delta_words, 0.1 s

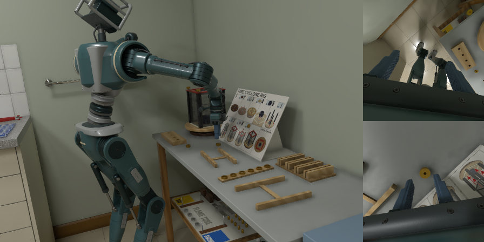R 151 442 1504, 0 100 0, 29 0 96, 39. L -299 118 1933, 0 100 0, 85 0 -52, 91. Base. Camera 1251, -2 23 97, 100 8 0

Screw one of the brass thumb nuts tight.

R down 19 tipaway 0 L right 0 B500500500
